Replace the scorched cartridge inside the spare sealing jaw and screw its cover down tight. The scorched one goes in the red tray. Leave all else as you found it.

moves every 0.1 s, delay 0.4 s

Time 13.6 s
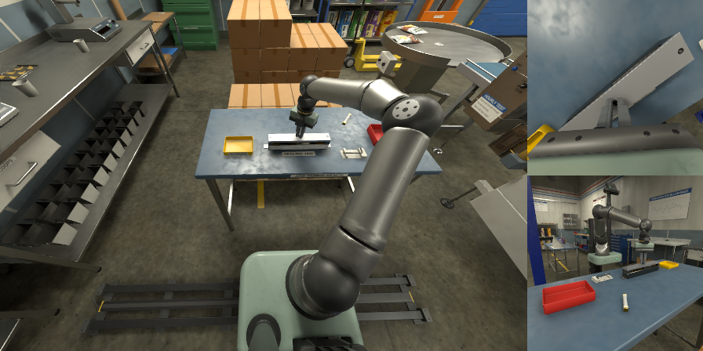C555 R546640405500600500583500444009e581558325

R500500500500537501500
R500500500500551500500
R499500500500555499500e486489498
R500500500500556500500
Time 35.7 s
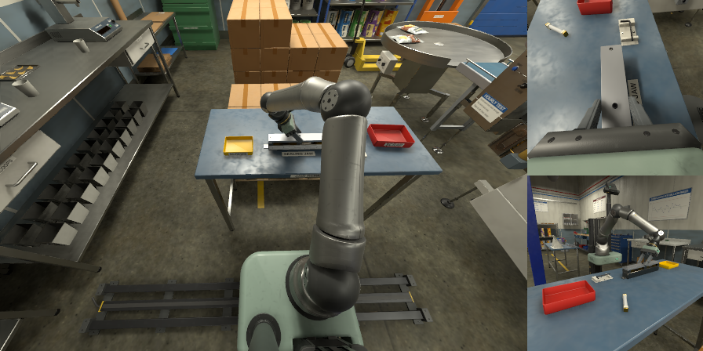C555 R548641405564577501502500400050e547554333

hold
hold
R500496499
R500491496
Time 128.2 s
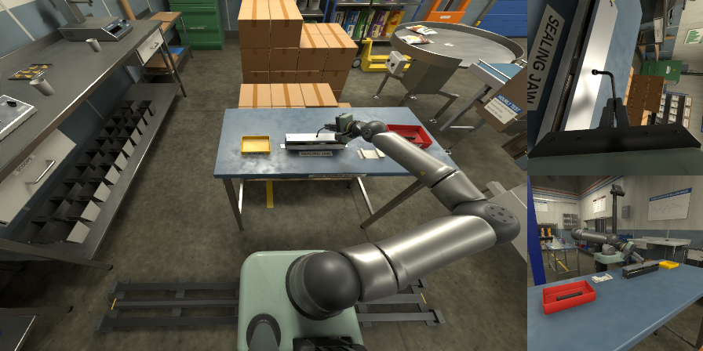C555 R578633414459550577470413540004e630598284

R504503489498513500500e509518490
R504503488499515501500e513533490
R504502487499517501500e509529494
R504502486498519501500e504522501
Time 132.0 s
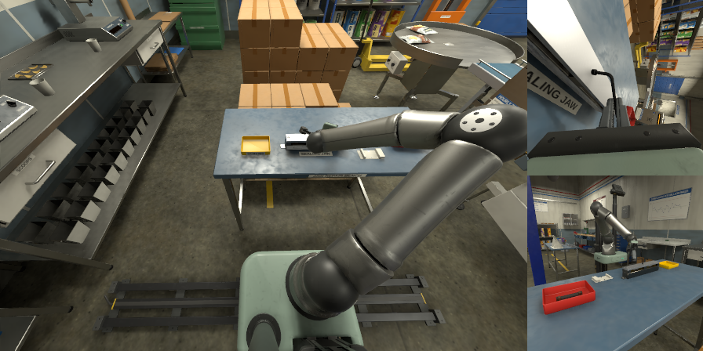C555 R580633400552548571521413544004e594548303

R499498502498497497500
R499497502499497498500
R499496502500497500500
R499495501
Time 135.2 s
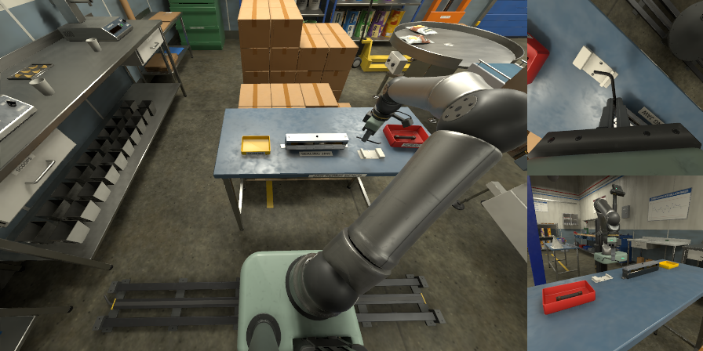C555 R615633389506599512436513424004e589542301

R512508498513479509500
R506505499507487506500
hold
R500500500500499501500
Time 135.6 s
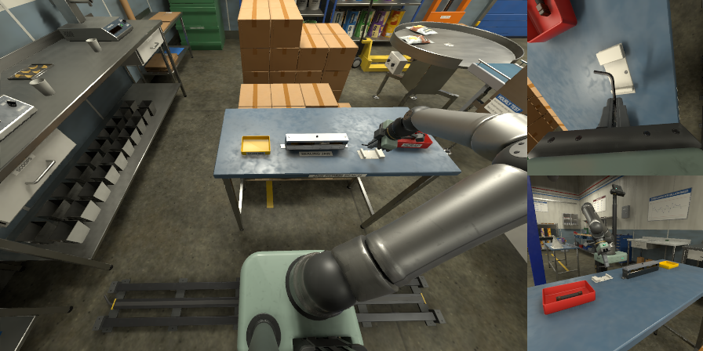C555 R624642389489590542482540410004e610553284

hold
hold
hold
hold
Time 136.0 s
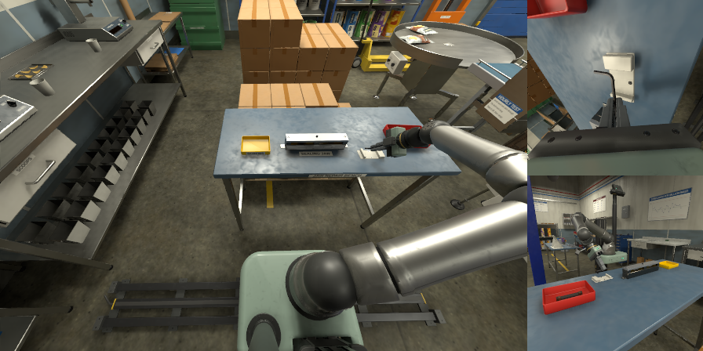C555 R628644388471582549497550414004e622567277

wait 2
R500505500500500499500
R499511500
R499515500500501499500
R499515500500501498500
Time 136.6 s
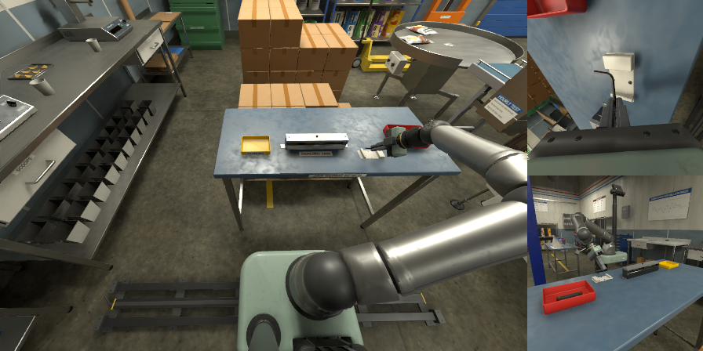C555 R628644388471582549497550413004e622567277

R499511500
R500507500
hold
R500500500500500500510
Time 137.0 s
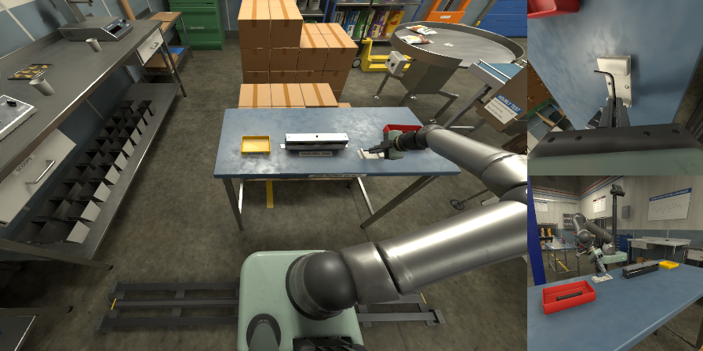C555 R627649388473583549497550414004e623568277

R500499500500500500509
hold
hold
hold
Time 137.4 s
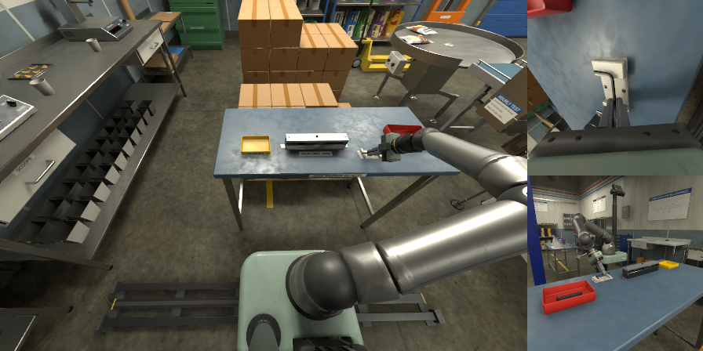C555 R627652388473583549498550413004e623569278

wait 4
R501498499
R502493497
R504482494502501499500
R505471493505502497540
R506458494508503493540
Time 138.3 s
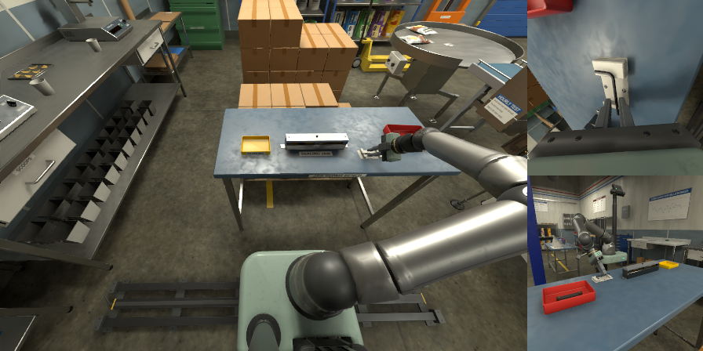C555 R627652388473583549498550413013e623569278

R506448496509504489540
R506444496509505487527
R507447496509505487500
R505460497507504490500
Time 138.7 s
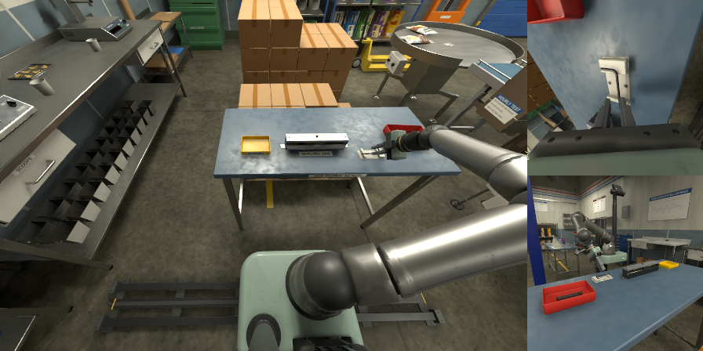C555 R629646386475582551497552415016e621565273

R503474498504503493500
R502488500
hold
hold
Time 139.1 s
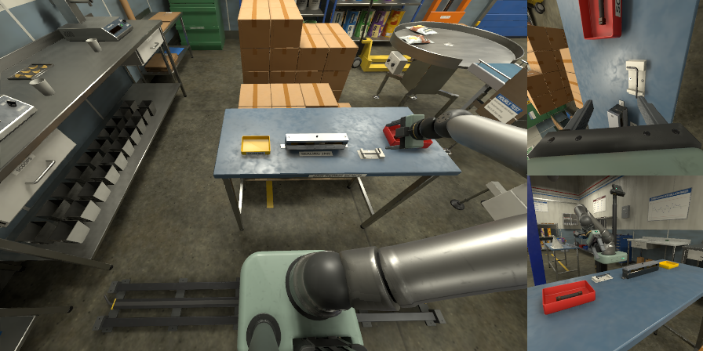C555 R632623384493577563502563423080e611548263

hold
hold
hold
hold
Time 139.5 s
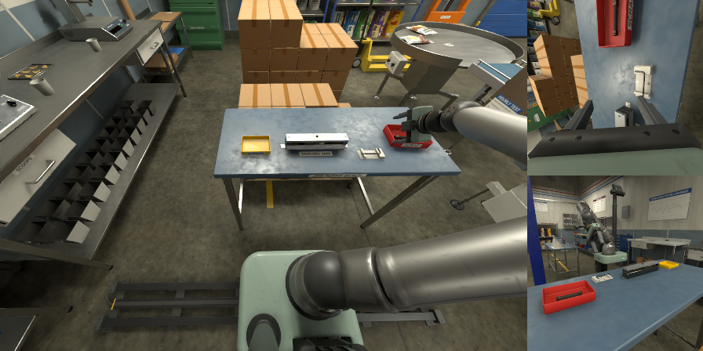C555 R633613383502574567505567426080e606543262

hold
hold
hold
hold
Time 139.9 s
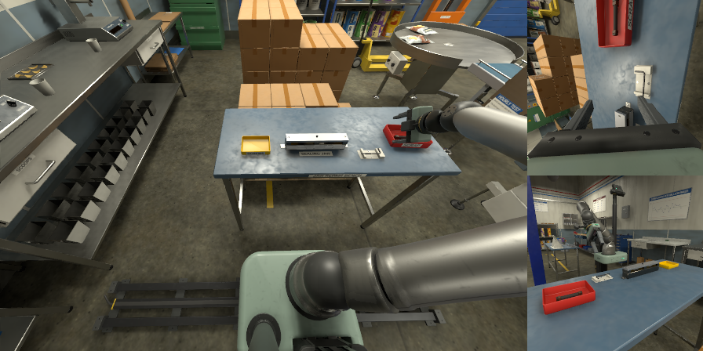C555 R633613384502574567505567426080e606543262

hold
hold
hold
hold
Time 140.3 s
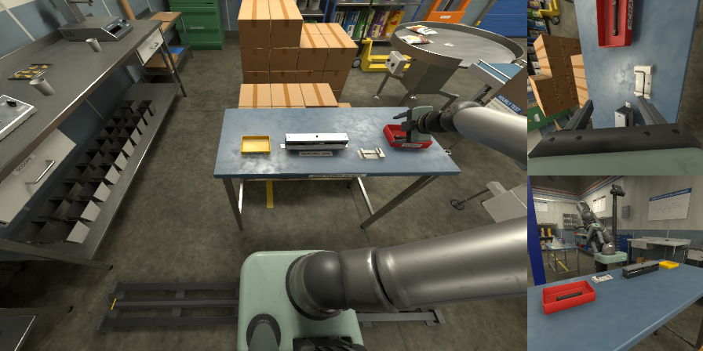C555 R633613384502574567505567426080e606543262

done
